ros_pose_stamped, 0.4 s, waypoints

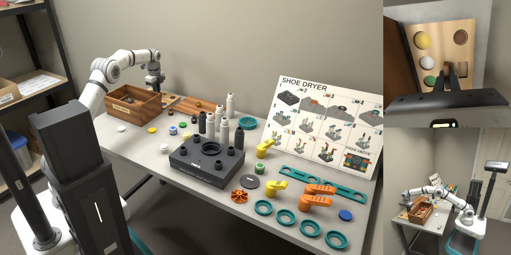R 358 -636 36, 0 -1 -100, 23 -97 1, 12. Base. Camera -858 155 752, 64 -54 -55, -67 -74 -4
pose: {position: {x: 0.3580, y: -0.6357, z: 0.0364}, orientation: {x: 0.993, y: 0.117, z: -0.001, w: 0.005}}
gripper: {position: 0.0117}
base: {forward: 0.0000, left: 0.0000, turn_left: 0.000}

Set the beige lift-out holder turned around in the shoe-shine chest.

pose: {position: {x: 0.3536, y: -0.6174, z: 0.1816}, orientation: {x: 0.967, y: 0.253, z: 0.000, w: 0.002}}
gripper: {position: 0.0000}
